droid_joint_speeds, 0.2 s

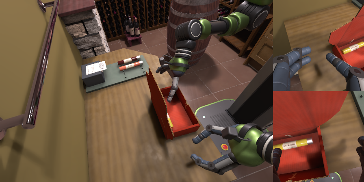R joints -9 0 104 34 -67 95, 572 -102 923, 47 -5 -88, -15 -99 -3, 126, tips 0 -87 138, 12 86 138, -12 87 139. L joints 15 8 100 56 -102 44, 601 201 991, 64 -30 -71, -48 -88 -6, 32, tips 0 25 146, 12 -24 147, -12 -24 146. Torso joints 710. Base. Camera 750 266 1410, -8 -61 -78, -95 28 -12

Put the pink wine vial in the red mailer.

[0.44, -0.11, 0.16, -0.14, 0.08, 0.67, 0.00, 0.000, 0.000, 0.000, 0.000, 0.000, 0.000, 0.000, 0.000, 0.000, 0.00, 0.00, 0.00, 0.00, 0.00, 0.00, 0.75, 0.000, 0.000, 0.000, 0.000, 0.000, 0.000, 0.000, 0.000, 0.000, 0.000, 0.000, 0.000, 0.00]
